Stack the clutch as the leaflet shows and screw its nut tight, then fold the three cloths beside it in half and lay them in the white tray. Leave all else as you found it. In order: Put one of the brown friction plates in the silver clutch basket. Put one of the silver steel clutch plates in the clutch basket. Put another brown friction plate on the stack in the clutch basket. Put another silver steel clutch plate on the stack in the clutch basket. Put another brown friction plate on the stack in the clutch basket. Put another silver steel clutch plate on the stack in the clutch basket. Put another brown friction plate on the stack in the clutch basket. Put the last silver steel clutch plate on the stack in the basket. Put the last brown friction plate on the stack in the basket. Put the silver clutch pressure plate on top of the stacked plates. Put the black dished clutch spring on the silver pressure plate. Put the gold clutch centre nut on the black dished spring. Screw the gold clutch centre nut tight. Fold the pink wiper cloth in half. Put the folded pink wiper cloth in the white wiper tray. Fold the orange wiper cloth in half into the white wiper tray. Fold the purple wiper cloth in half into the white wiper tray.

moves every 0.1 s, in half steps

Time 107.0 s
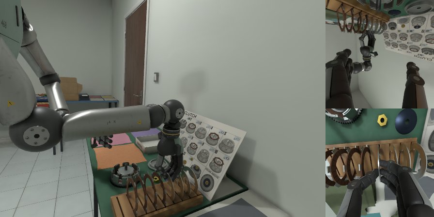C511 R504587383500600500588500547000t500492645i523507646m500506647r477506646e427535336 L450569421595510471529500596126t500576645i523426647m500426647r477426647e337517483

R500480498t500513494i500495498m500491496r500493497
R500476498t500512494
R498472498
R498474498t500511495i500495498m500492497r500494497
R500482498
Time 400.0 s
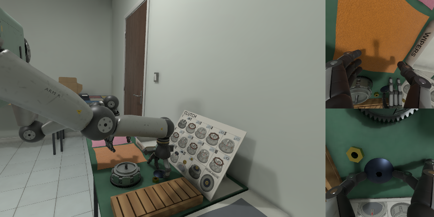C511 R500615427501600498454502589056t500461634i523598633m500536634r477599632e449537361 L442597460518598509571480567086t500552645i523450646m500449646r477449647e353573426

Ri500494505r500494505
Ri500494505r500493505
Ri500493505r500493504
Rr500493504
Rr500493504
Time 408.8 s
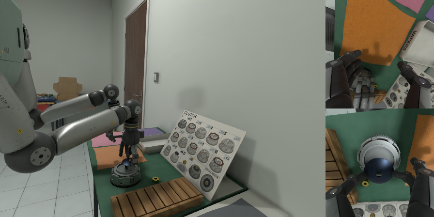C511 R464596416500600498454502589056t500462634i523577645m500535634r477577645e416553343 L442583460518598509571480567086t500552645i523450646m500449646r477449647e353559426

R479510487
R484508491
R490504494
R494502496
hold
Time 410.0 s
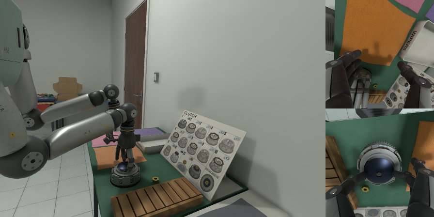C511 R461599414500600498454502589056t500462634i523577645m500535634r477577645e413554340 L442583460518598509571480567086t500552645i523450646m500449646r477449647e353559426

R498502500
R500502498
R500500498
R498502498
hold
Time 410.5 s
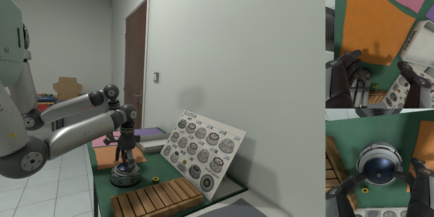C511 R460600414500600498454502589056t500462634i523577645m500535634r477577645e413555340 L442583460518598509571480567086t500552645i523450646m500449646r477449647e353559426

R498500498
R500500498
R500502498
R498502498
R498502498
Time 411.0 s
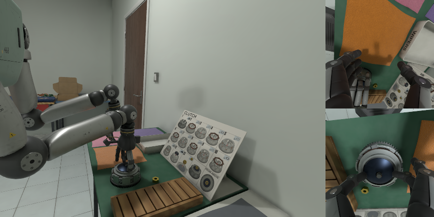C511 R460601414500600498454502589056t500462634i523577645m500535634r477577645e413555340 L442583460518598509571480567086t500552645i523450646m500449646r477449647e353559426

hold
R500502498
hold
R498498498
hold
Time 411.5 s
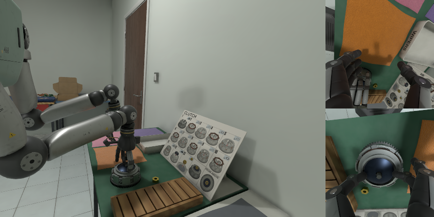C511 R461601414500600498454502589056t500462634i523577645m500535634r477577645e413555340 L442583460518598509571480567086t500552645i523450646m500449646r477449647e353559426

hold
hold
hold
hold
Rt500507498m500492499
Rt500503499m500496499
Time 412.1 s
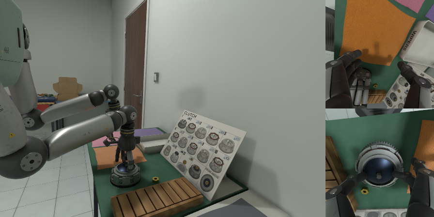C511 R461601414500600498454502589056t500462634i523577645m500535634r477577645e413555339 L442583460518598509571480567086t500552645i523450646m500449646r477449647e353559426

Rt500499500m500499500
Rt500499501m500500501
Rt500499502m500501502
Rt500498503i500503499m500503504r500503499
Rt500497503m500503503
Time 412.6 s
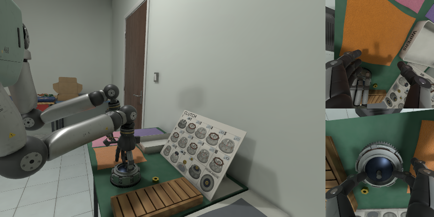C511 R460601414500600498454502589056t500462635i523577645m500535636r477578645e413555340 L442583460518598509571480567086t500552645i523450646m500449646r477449647e353559426

Rt500497503m500504503
Rm500505503
R500502498m500506503
R500502498t500496501m500507502
R500500498m500508502
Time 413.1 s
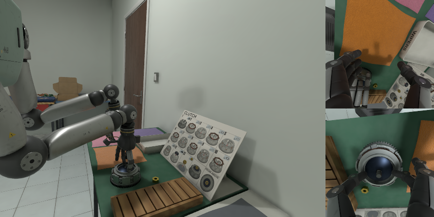C511 R461601415500600498454502589056t500462637i523580644m500535638r477581644e413555340 L442583460518598509571480567086t500552645i523450646m500449646r477449647e353559426

Rt500496500
R498500498m500508501
R498498498t500497499m500508501
Rm500508501
hold
Rm500507501
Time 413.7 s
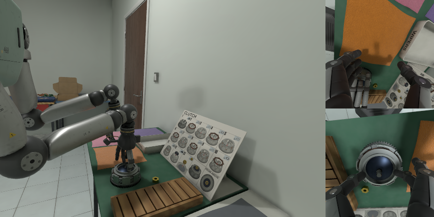C511 R461600414500600498454502589063t500459637i523580644m500539639r477581644e413555340 L442583460518598509571480567086t500552645i523450646m500449646r477449647e353559426

Rt500500501
hold
R498494500
R498484498t500501500
R500472498500502498500m500503500
R504462498500504498500i500511494m500496499r500511494
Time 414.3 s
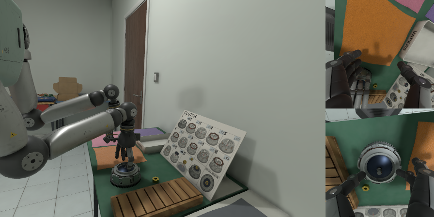C511 R461597414501600498454502589068t500459637i523580644m500545640r477581644e414554340 L442583460518598509571480567086t500552645i523450646m500449646r477449647e353559426

R512462499500508500500t500501500i500516491m500494499r500514492
R522468499502516502500i500516490r500517489
R522476499502518500500i500512491r500512491
R518484499502514500500i500508493r500508493
R510490498500508500500i500506495m500499500
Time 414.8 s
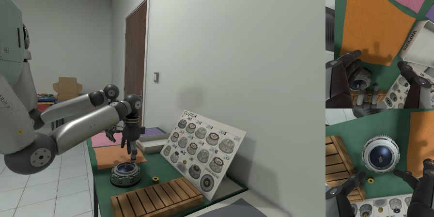C511 R466589415500600500465501594061t500460637i523598632m500539639r477599632e417553342 L442583460518598509571480567086t500552645i523450646m500449646r477449647e353559426

Rr500504497
Rr500503498
Rr500504496
Rr500502498
Rt500498501m500502501r500502498
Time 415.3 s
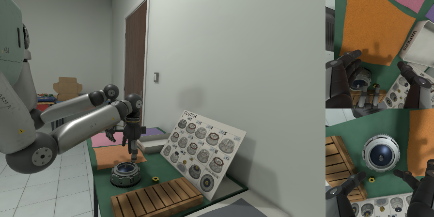C511 R466589415500600499466501594061t500460637i523602629m500539639r477600631e418553342 L442583460518598509571480567086t500552645i523450646m500449646r477449647e353559426

Rt500489507m500511506r500504496
Rt500476509m500522508r500504497
Rt500470507m500529507
Rt500478503m500524502r500502498
hold
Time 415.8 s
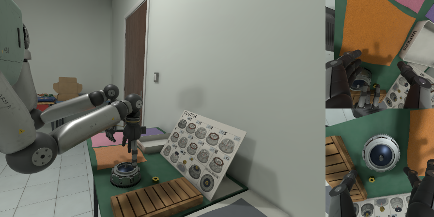C511 R466589415501600499466501594119t500432646i523602629m500568647r477603629e418553342 L442583460518598509571480567086t500552645i523450646m500449646r477449647e353559426

Rt500495500m500506499
Rt500495499
Rm500501500
Rt500498499m500499500
R500498498500502500500t500503499m500495500
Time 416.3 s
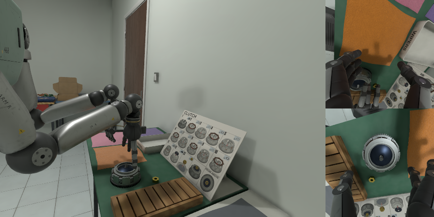C511 R466589415501600499466501594126t500425645i523602629m500574647r477603629e418553342 L442583460518598509571480567086t500552645i523450646m500449646r477449647e353559426

R504498498500506500500t500507500m500492500
R508500498502508500500t500510500m500490500
R510500498502510500500t500511500m500490500
R508500498500512500500t500509500m500490500
R510498498500512500500t500507500m500489500
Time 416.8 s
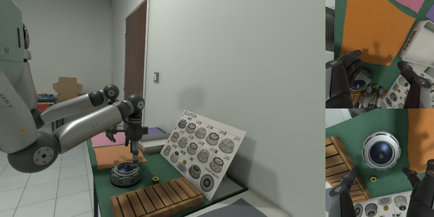C511 R468589414500600500474500597105t500438645i523602629m500560647r477603629e419552342 L442583460518598509571480567086t500552645i523450646m500449646r477449647e353559426

R510500496500510500500t500506500m500489500
R510500496500512500500t500506500m500489500
R512500497500512500500t500507499m500489500
R512500497500512500500t500507499m500488500
R512502497500512500500t500508499m500488500
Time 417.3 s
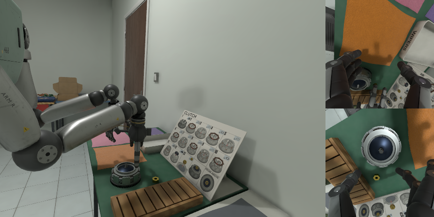C511 R472590414500600499485501599080t500447645i523602629m500544647r477603629e420551343 L442583460518598509571480567086t500552645i523450646m500449646r477449647e353559426

R514502497502510500500t500508500m500488500
R514502497502510500500t500509500m500488500
R512502495500512500500t500509500m500495500
R514502495500512498500t500509500m500495500
R514502497500512498500t500509500m500497500
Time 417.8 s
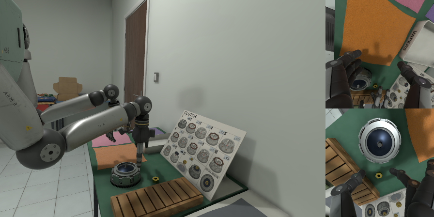C511 R476591414500600500496500600056t500457645i523602629m500531647r477603629e422551344 L442583460518598509571480567086t500552645i523450646m500449646r477449647e353559426

R514504497500512500500t500510500
R516504497500512500500t500504500
R516504497500512500500t500503499i500498502m500493498r500498502
R516504495500512500500t500501500i500501500m500499500r500499500
R516504495502510500500t500505500m500501500r500500499
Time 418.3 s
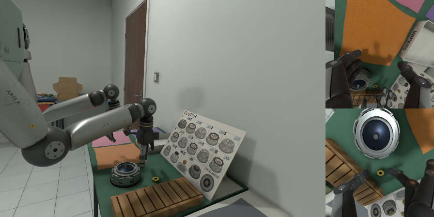C511 R481592413500600500508500600043t500465645i523602630m500525646r477602630e424549345 L442583460518598509571480567086t500552645i523450646m500449646r477449647e353559426

R516506495502510500500r500501499
R516506497500512500500t500505500
R518506497500512498500t500502500i500500499m500496499
R520508495500512498500t500501500i500501499m500501500
R518512495500512500500t500501500i500503498m500501500
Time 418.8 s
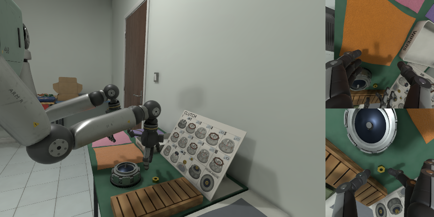C511 R486594413500600500519500598039t500469645i523600632m500526646r477603629e426548346 L442583460518598509571480567086t500552645i523450646m500449646r477449647e353559426

R518516495500510500500
R518520497500510500500i500502498
R518522497500510500500i500501499
R516522497500508500500
R514524495500508500500
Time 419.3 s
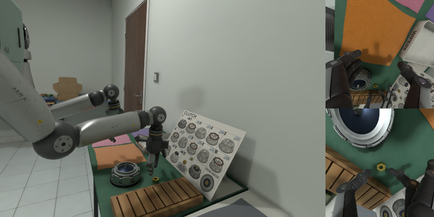C511 R491601412500600500528500596040t500470645i523603629m500528646r477603629e428546349 L442583460518598509571480567086t500552645i523450646m500449646r477449647e353559426

R514524495500508498500
R514520497500506498500
R510512498502504500500
R504506498
hold
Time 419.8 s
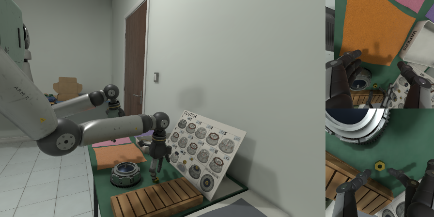C511 R495605412500600500533500594040t500470645i523603629m500528646r477603629e428545351 L442583460518598509571480567086t500552645i523450646m500449646r477449647e353559426

hold
hold
R498502498498502498500t500501500m500499500
R498508498498506498500t500504499i500497502m500494499r500497502
R498512500500508500500t500501500i500500501m500499500r500500501
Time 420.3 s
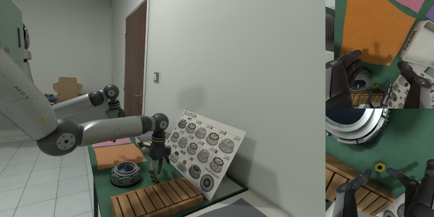C511 R494607412501600500535500593036t500471645i523601630m500526646r477601630e429545351 L442583460518598509571480567086t500552645i523450646m500449646r477449647e353559426

R498514500500506500500t500502500m500498500
R498514500t500505499i500498502m500494499r500498502
R498514500t500501500i500501499m500501500r500501499
R496512498
R498506498
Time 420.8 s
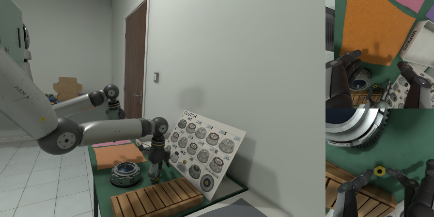C511 R494611412500600499537500593034t500474644i523602630m500525646r477602630e428545352 L442583460518598509571480567086t500552645i523450646m500449646r477449647e353559426

R498502498m500502501
hold
R498498498500502500500
hold
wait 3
R500500498
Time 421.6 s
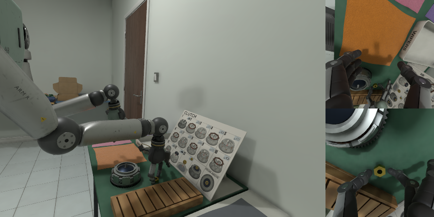C511 R494611412500600499538500593036t500473645i523602629m500526647r477602629e428545352 L442583460518598509571480567086t500552645i523450646m500449646r477449647e353559426

hold
R498500498
hold
R498500498
hold
R498498498
Rm500499500
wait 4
Rt500501501m500498500
Rt500504501m500495500
Rt500504500m500495500
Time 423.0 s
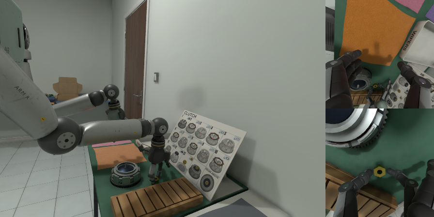C511 R494612412500600499538500593031t500475645i523602629m500524647r477602629e428545352 L442583460518598509571480567086t500552645i523450646m500449646r477449647e353559426

Rt500505500m500495500
Rt500506500m500495500
Rm500495500
Rt500501500m500498500
Rt500503499i500499501m500493498r500499501
Rt500507497i500497503m500488495r500497503
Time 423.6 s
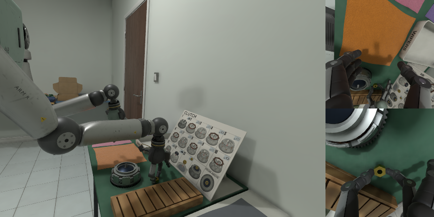C511 R494611412501600499538500593024t500479645i523602629m500520647r477602629e428545352 L442583460518598509571480567086t500552645i523450646m500449646r477449647e353559426

Rt500510496i500494505m500484494r500494505
Ri500494505r500494505
Rt500510497i500494505m500485495r500494505
Ri500494505r500494505
Rt500510497i500493505r500493505
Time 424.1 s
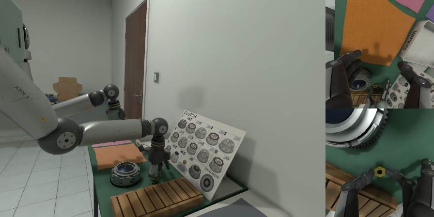C511 R494612412500600499538500593022t500479645i523594636m500519646r477594636e428545352 L442583460518598509571480567086t500552645i523450646m500449646r477449647e353559426

hold
Ri500493504r500493504
Ri500493504r500493504
Ri500493504r500493504
Ri500493504r500493504
Ri500494503r500494503
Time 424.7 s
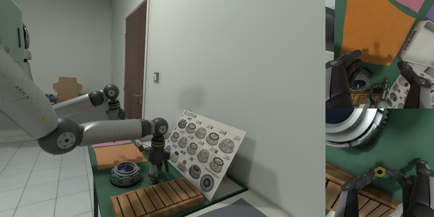C511 R494612412500600499538500593022t500480645i523583643m500519647r477583643e428545352 L442583460518598509571480567086t500552645i523450646m500449646r477449647e353559426

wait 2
Ri500498501r500498501
hold
Re503492514
R498486498 L496498502
R498472498 L494498508
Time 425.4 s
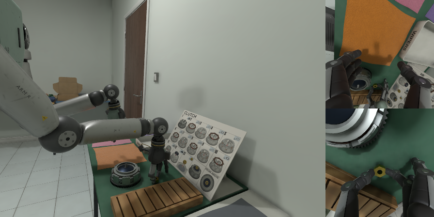C511 R494611412500600500538500593022t500480645i523578645m500519647r477578645e428544353 L442583460518598509571480567086t500552645i523450646m500449646r477449647e353559426

R500458498 L492498510
R500448498500498500500 L491498512
R494444500500490500500 L489498517
R486448501500480500500 L489500517
R482458501500472500500 L489500517
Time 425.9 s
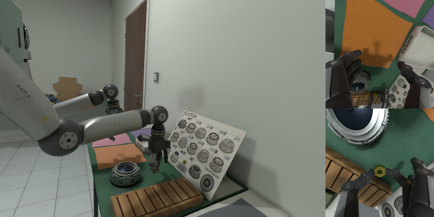C511 R493598412501600500530500595022t500480645i523578645m500519647r477578645e430545350 L440583465518598509571480567086t500552645i523450646m500449646r477449647e353559425

R480466501502468502500 L489498517
R478474501500466502500 L489498517
R476478501500468500500 L489498517
R476480503500468500500 L491498516
R476484501500468502500 L489498517
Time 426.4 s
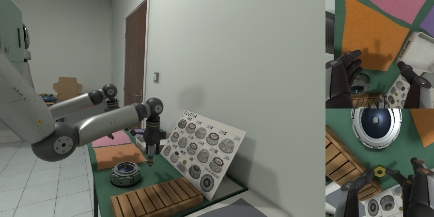C511 R487591413500600500500500600022t500480645i523578645m500519647r477578645e428547347 L437583470518598509571480567086t500552645i523450646m500449646r477449647e353559424

R474488503500468502500 L489498515
R472490503502468500500 L489498515
R470494505502468500500 L491498516
R466498508500466500500 L491498516e512498493
R462498510500466500500 L489500517e512498491
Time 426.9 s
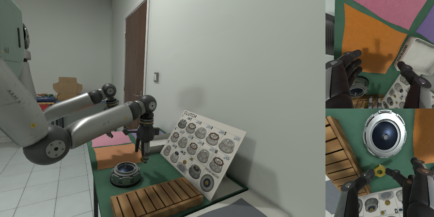C511 R479589415500600500468500595022t500480645i523578645m500519647r477578645e423549346 L435583475518598509571480567086t500552645i523450646m500449646r477449647e354559423

R458498510500468500500 L489498517
R457500512500468500500 L491498516
R457498512500468500500 L491498516
R464498510500474502500 L491498512e512498495
R476500507500482502500e498500500 L492498508e514498493
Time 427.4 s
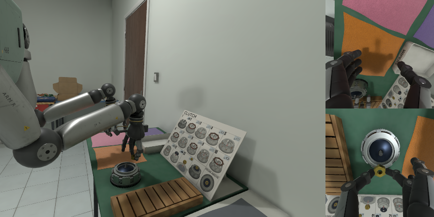C511 R468589418500600500442500581022t500480645i523578645m500519647r477578645e418551346 L432583480518598509571480567086t500552645i523450646m500449646r477449647e356558422

R488500503
R496498498500498500500
hold
R498498498
hold
hold
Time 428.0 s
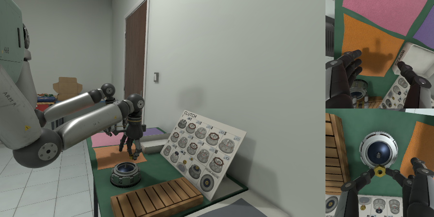C511 R467589419499600500439500579022t500480645i523578645m500519647r477578645e418551346 L432583480518598509571480567086t500552645i523450646m500449646r477449647e356558421

R492502492
R483504485
R477506481
R477508481
R481510483
